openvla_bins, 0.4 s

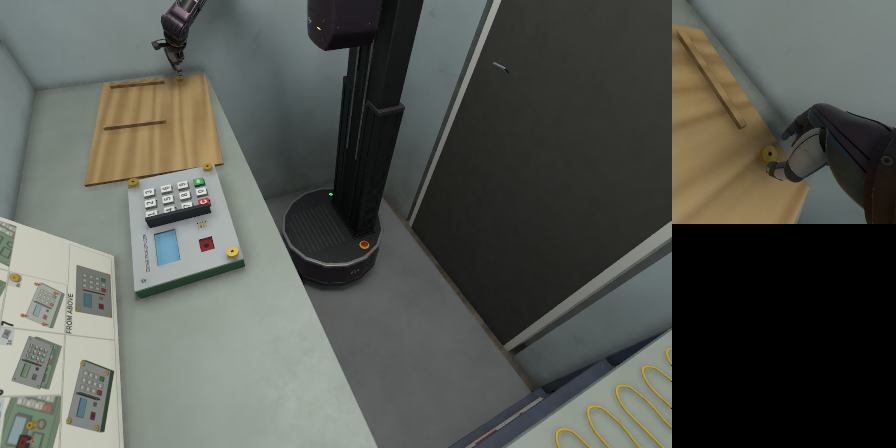R -594 -574 1205, -7 64 77, -63 -62 46, 22, tips 12 16 104, 12 64 105, 6 36 62, -9 33 56, -18 33 50. Base. Camera 1501, 7 -64 -77

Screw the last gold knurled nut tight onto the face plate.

127 139 142 128 128 128 68 128 128 128 128 128 128 128 128 128 128 128 128 128 128 128 128 128 128
